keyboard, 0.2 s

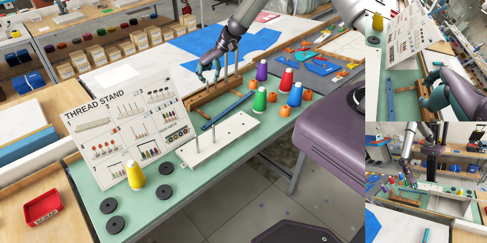R 55 512 869, 0 100 0, -100 1 8, 31, tips 15 24 124, 24 70 125, 7 70 125, -10 40 66, -21 39 60. Base. Camera 690, -7 64 76, 99 11 0

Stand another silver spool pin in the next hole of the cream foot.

> a2 w47 e2
